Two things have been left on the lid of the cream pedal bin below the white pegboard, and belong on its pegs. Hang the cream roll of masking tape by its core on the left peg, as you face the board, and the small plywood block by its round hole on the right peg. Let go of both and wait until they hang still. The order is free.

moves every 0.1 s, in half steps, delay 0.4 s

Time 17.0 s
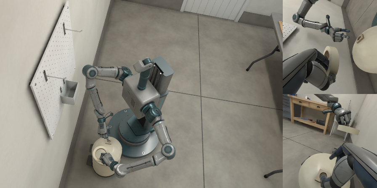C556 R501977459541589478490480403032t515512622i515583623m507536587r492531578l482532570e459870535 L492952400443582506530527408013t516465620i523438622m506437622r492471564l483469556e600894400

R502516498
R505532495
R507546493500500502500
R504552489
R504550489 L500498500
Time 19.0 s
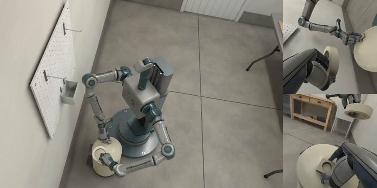C556 R501994456540589479490481402018t517518621i516570622m507534582r492530574l483531566e459884526 L492952400443582506530527408013t516465620i523438622m506437622r492471564l483469556e600894400

R516424501i502484497m500499496r500499496l501500497
R525416493t502517496m500499496r500499496
R530414488
R532416486m500500497r500500497l500501499
R528426486
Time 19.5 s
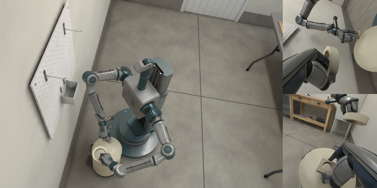C556 R504980457539589479489481402016t515520622i516571623m507532575r492528568l484530559e461873528 L492952400443582506529527408013t515465620i523438622m506437622r492471564l483469556e600894400

R520444490
R513464493m500501498r499500497l500501500
R507482497t502514497i501486497
Rt501508499i500492499
Rt501506499i500494499r500501498
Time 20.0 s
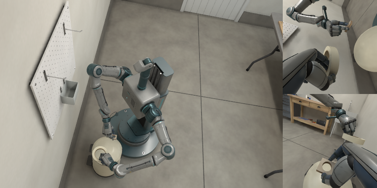C556 R511961453539589479489481402016t516520622i516571623m507532572r492528566l483531557e470855530 L492952400443582506529527408013t515465620i523438622m506437622r492471564l483469556e600894400

hold
R498496500m500500501r500501499 L502496500
R494478499 L504482501501498504500
R488458500498502502500t500508498i501491499 L507462503503496507500
R480434502496504503500t500510498i501489499 L511442504504496509500
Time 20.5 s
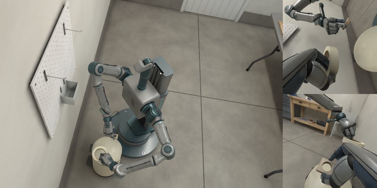C556 R512960453540589479490481402018t517519622i515571623m507533570r492529564l483531557e471853531 L492952400443582506530527408013t515465620i523438622m506437622r492471564l483469556e600894400

R476416503496506503500t500512497i501487498m500500499 L513430506505494513500
R472404503498506502500t501514497i502485497 L514420508507492515500
R472400503498506502500t501512498i502488498 L514416508507492515500
R471400506496508503500t501514497i502486498 L512414508505492515500
R471398508494508503500t501516496i502484497r500500498 L512412508507492517500
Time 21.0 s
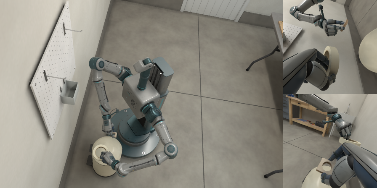C556 R507944454537590476487479403017t517520621i515571623m507532570r492529564l483531557e473846543 L494938401436576505531532411013t515465620i523438622m506437622r492471564l483469556e607896403

R473400509494508503500t501517496i502483497 L510412508507492517500
R474400511494510503500t501514497i502486497l501500500 L507412507507492517500
R474400513495512505500t500512498i501488498 L505412507507492517500
R474398513495512505500t500510498i501490498 L506410509507492517500
R474398515493512505500t500512497i501488498 L504410509505492517500
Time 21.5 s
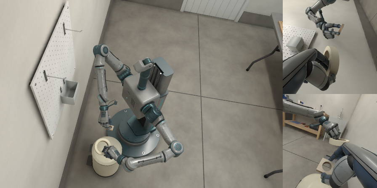C556 R499916455532589469480474405017t517520622i515571623m507532570r492529564l483531557e478840567 L496913403425566504533542415013t515465620i523438622m506437622r492471564l483469556e616901408

R477402519493514505500t501514497i502486498e517512558 L500412510505492517500
R479400520493516505500t501512497i502488498e494530556 L500412508505492517500
R476400521491516508500t500510498i501489498e487536547 L498414509507492517500
R476400523491516508500t500512498i501487498e489532539 L496412509507492517500t500483492i500505499
R478402525491518506500t501514497i502486498e492526530 L494412509505492517500
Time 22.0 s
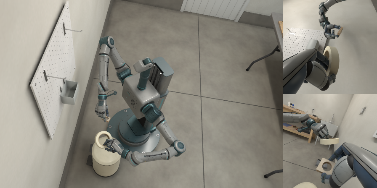C556 R493891459525589461471468410017t516520622i515571623m507532570r492529564l483531556e487840585 L497891405416554501532551420012t515465620i523438622m506437622r492471564l483469556e619902410

R481400526491518508500t501516496i502484497e494520523 L494412509505492517500
R481402528489518508500t501517496i502483497e497516517 L492412512506492519500
R481402530489520508500t501514497i502486497e501512514 L490412510508492519500
R482402532489522508500t501512498i502488498e502506510 L488412510507492517500
R484404534490522510500t501514497i502486498e503502506 L486412511505492517500t502482493
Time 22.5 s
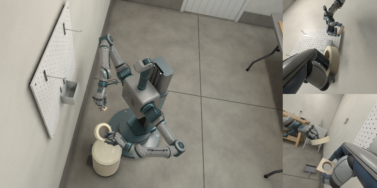C556 R486864465511586451460459418017t516520622i515571623m507532570r492529564l483531556e484848595 L496866407409541497529560425013t514465620i523438622m506437622r492471564l483469556e617900408

R486406535488522510500t501516496i502484497e500500502 L486414511505490517500
R484406536488524510500i502483497e497498496 L484414511507490517500
R485406538488524510500t501519495i502480496e494496489 L482412512505492517500
R487408539486524511500e493494485 L480414512505492517500
R488408541486526511500e493492483 L480416512505492517500
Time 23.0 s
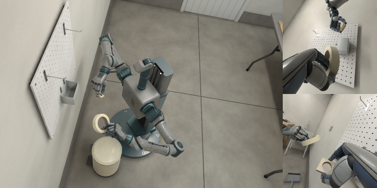C556 R481837474493581441449447433017t516520622i515571623m507532570r492529564l483531556e484849597 L492842410404526492525568431013t514465620i523439622m506437622r492471564l483469556e612893406

R488406543486528511500e494488477 L478414512508492519500
R490408543486528513500e495486473 L476416511507490517500
R490410545484530513500e496484470 L474416511505490517500
R490412545484530513500e498482466 L474416513505492517500
R491412547484530513500e499480462 L472416514505492517500
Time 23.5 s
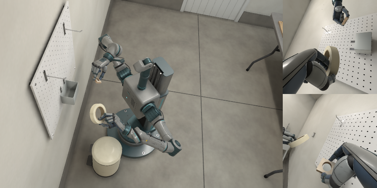C556 R476811485470571436441434454016t516520622i515571623m507532570r492529564l483531556e483848593 L486817413402511486518576437013t514465620i523439622m506437622r492471564l483469556e604882403

R491416547484530513500e498478460 L470416512505492517500
R493418546484530513500e507476464 L468418512505492517500t503482492
R493420546484532513500e514476465 L466420513505492517500
R495422546485532515500e518476468 L466418513507490517500
R494424544484530513500e521476472 L466418513507490517500
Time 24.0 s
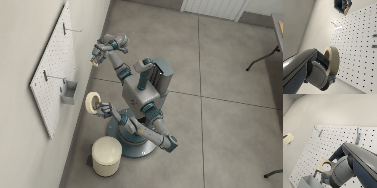C556 R473786498445556438440422482016t516520622i515571623m507532570r492529564l483531556e482843583 L478794416402498478511581442013t515465620i523439622m506437622r492471564l483469556e594867405

R495426548484530513500e518478468 L466420513505492515500
R497428545485530515500e521480470 L463426511505492515500
R495434540487530515500e526480477 L465432509505492513500
R497442537486526513500e522482477 L471440510504494511500
R497456529490520510500e512488475 L479452508504496511500
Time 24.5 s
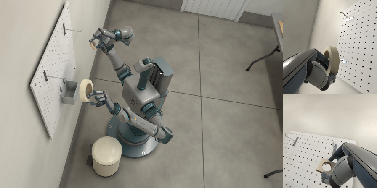C556 R470762513422539451449415513016t516520622i515571623m507532570r492529564l483531556e487836575 L468769419406484470502585448012t515465620i523438622m506437622r492471564l483469556e582851413

R497472517493514507500e507494482 L485468505502496508500
R499486506 L492486502501498504500
Rt500516496i502483497 L498496500
Rt500510498i502489498
Rt500508499i502491499 L500500500
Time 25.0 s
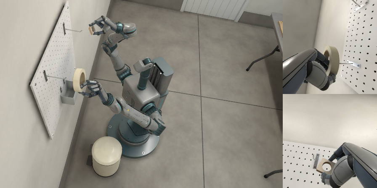C556 R468749521411528463460413530016t516520622i515571623m507532570r492529564l483531556e491832568 L462756421409477465497587450012t515465620i523438622m506437622r492471564l483469556e570844421

R497498496m500500501r499500499l501500502 L498500498
R493490483500502502500i501491499 L489500498
R487482466 L479502496500500498500
R480476449501502504500 L472504493500502498500
R477472443501504506500t501510498i501490499 L470504493
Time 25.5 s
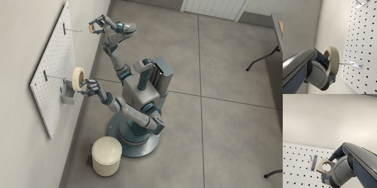C556 R468748521411528464461413530017t516519622i516571623m507532570r492529564l483531557e492832568 L461755421409477465497587450012t515465620i523438622m506437622r492471564l483469556e569844421

R472474448t501512497i501488498 L467504496
R468482461499502504500t501514497i501486498r500500499l500500501 L465502499500502500500
R466496482t501516496i502484497m500500499 L464502501
R467508496t501517496i502482497l501500500e474510503 L463504499
R470514504501500504500t501515496i502484497 L467504500
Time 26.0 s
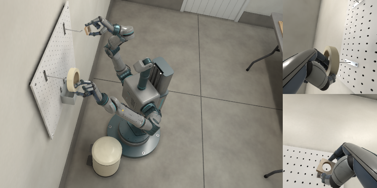C556 R463742509410526466464412530017t516520622i515571623m507532571r492529564l483531557e497829558 L454756419409478466497587450012t515465620i523438622m506437622r492471564l483469556e561846421

R476516505501500506500t501510498i501490498r500500498 L470504504500500502500
R480512504500500508500t501509499i501491499m500500501r500500499 L473502505501500504500
R482508503500498510500l501500501 L474504503501500506500
R484506501502498510500i501491499 L474506503
R488506500502500510500t500509498 L476508503501500504500
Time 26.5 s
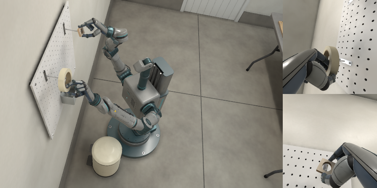C556 R454744507408522467468410530017t516520622i515571623m507532570r492529564l483531556e492831559 L444758420408477467497587450012t515465620i523438622m506437622r492471564l483469556e549849423

R492506500502500508500 L480508504501500506500
R492506502502500508500 L484512499501500506500
R494508501502500510500 L486514501501500506500
R494508501502500508500 L488514502501500506500
R494506501502500508500 L491512504
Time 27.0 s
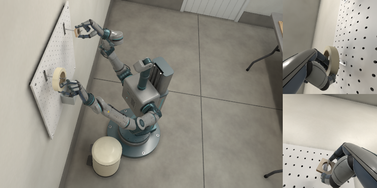C556 R451746508407515467475408529017t516520622i515571623m507532570r492529564l483531557e486834564 L438759420409474467493587451012t515465620i523438622m506437622r492471564l483469556e539854425

R496506501502500508500 L494510499499500504500
R496506501500500508500 L496510501499500506500
R494506501500500508500 L494512501501500504500
L498506500
hold
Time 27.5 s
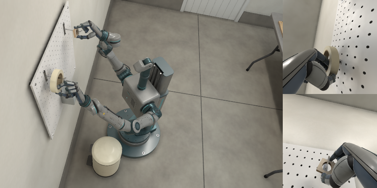C556 R449747508406508467483406528017t516520622i515571623m507532571r492529564l483531557e482837568 L435762421411470467489586451012t516465620i523438622m506437622r492471564l483469556e533861425

hold
hold
Rt500506499i501493499l500500501 Lt501486494i500503499m500506498r500500499
Rt500502500i500498500r499500500 Lt500496499i500501500m500502500r500500499
Rt500499500i500501500r501500500l501500500 Lt500501500i500499500m500499500r499500500
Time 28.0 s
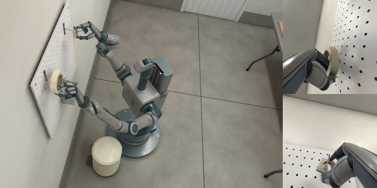C556 R448748508406504467486405528017t516520622i515572623m507532571r492529564l483531557e481838570 L434764421411469467488586451012t516465620i523438622m506437622r492471564l483469556e532863425

Rt500497500i500503500r501500500l501500500 Lt500503500i500497500m500497500r499500500
Rt500495500i500506500m500500501r500500501l500500501 Lt500506500i500494501m500495500r500500501l500500501
Rt499490500i500511500m500501508r499501505l500500502 Lt500513500i500490501m500489500r500500503l500500502
Rt499495500i500508500m500501506r499501506l500500508 Lt500511501m500493501r500501506l500500507
Rm499503511l500500508 Lt500507501i500494501r499499509l500500510
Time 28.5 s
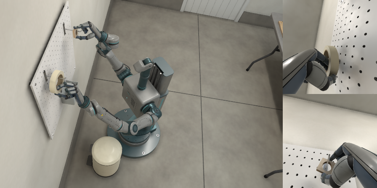C556 R448748508406504467486405528020t516518622i515574623m507532571r493529565l483531557e481838570 L434764421411469467488586451017t515467621i523437622m506435622r492471564l483469556e532863425

Rm499503509r499502508l499501509 Li500497500m500499500
Rm500501503 Lm500499500r500498505l500499506
Ri500499500m500501503r499501503l500502505 Lr500499503l500498505
Rm500501503r500500502 Lr500499503l500499502
R504500499l500501502 L504498501l500499502
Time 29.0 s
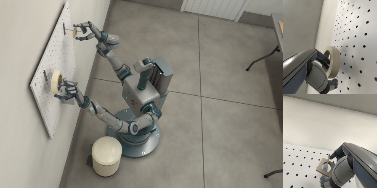C556 R448748508406504467486405528032t515512622i515584623m506535584r492531575l482531566e481838570 L434764421411469467488586451039t515480622i523426623m506426623r491470574l482469566e532863425

R518498501 L518498501l500500502
R535498503 L536500499
R549498503e509494496 L554504496
R555498502500500498500e513492491 L564510496
R565502502500500492500e522484488 L577518495
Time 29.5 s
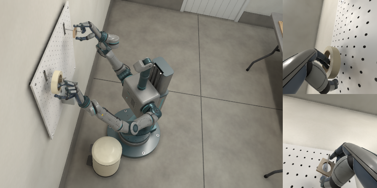C556 R449748508406504467486405528032t515512622i515583623m506536586r491531578l482532570e481838570 L436764421411469467488586451040t515480622i523426623m506425623r492469578l482468570e535862423

R578504503500500488500 L587524498
R585504506497500484500 L587524498
R576504504499500484500 L575522500
R555504502499500486500 L553518500
R537504501498500490500 L535512499
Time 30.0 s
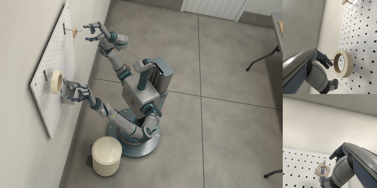C556 R466748509406508467482406528032t515512622i515583623m506536586r491531578l482532570e487835568 L455767420411468466488587451040t515480622i523426623m506425623r491469578l482468570e559859410

R518502501 L516504501
hold
hold
L498500500
R500500500
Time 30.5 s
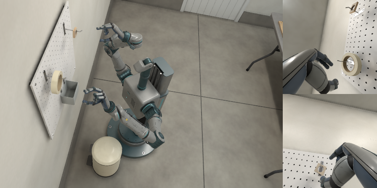C556 R480750510407517466472409530032t515512622i515583623m506536586r491531578l482532570e495830564 L469771420411468466488587452040t515480622i523426623m506425623r491469578l482468570e574861406

hold
hold
hold
hold
hold
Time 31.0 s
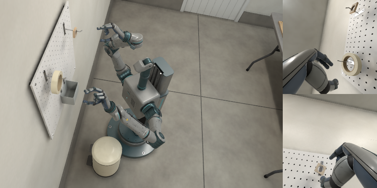C556 R480750510407517466472409530032t515512622i515583623m506536586r491531578l482532570e495830564 L468771420411469466488587451040t515480622i523426623m506425623r491469578l482468570e574861406

hold
hold
hold
hold
hold
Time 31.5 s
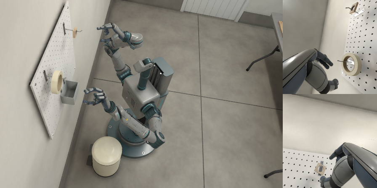C556 R480750510407517466472409530032t515512622i515583623m506536586r491531578l482532570e495830564 L468771420411469466488587451040t515480622i523426623m506425623r491469578l482468570e573861406

hold
hold
hold
hold
hold
